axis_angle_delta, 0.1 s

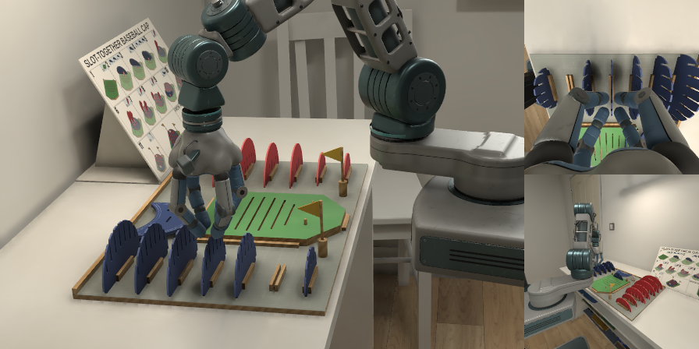R 443 312 864, 0 0 -100, 83 -56 0, 19, tips 0 -19 158, 19 0 158, 0 19 158, -19 0 157. Base. Camera -162 1407 1426, 39 -84 -36, -91 -41 -5

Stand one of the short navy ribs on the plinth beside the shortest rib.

position: 0.0 0.0 -0.2; rotation: 0.10 -0.01 0.99 0.2; gripper: 1.9; thumb: 0.0 0.0 0.0; index: 0.0 0.0 0.0; middle: 0.0 0.0 0.0; ring: 0.0 0.0 0.1
